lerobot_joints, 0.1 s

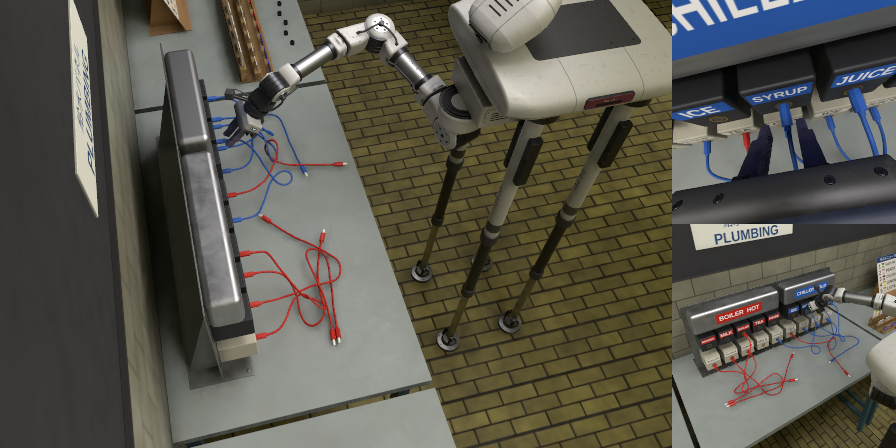R joints 69 109 -91 98 -94 53 36, 869 -174 214, 63 -2 -78, -1 -100 2, 30. Torso joints 663. Base. Camera 936 1148 1640, -17 -55 -82, -97 25 3
{"j1.pos": 69.2, "j2.pos": 109.1, "j3.pos": -91.4, "j4.pos": 97.5, "j5.pos": -93.9, "j6.pos": 53.2, "j7.pos": 35.7, "grip.pos": 28, "t1.pos": 662.9, "forward.pos": 0.0, "left.pos": 0.0, "turn_left.pos": 0.0}

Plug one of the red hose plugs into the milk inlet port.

{"j1.pos": 73.8, "j2.pos": 108.1, "j3.pos": -86.4, "j4.pos": 105.3, "j5.pos": -93.0, "j6.pos": 55.6, "j7.pos": 34.3, "grip.pos": 28, "t1.pos": 663.2, "forward.pos": 0.0, "left.pos": 0.0, "turn_left.pos": 0.0}
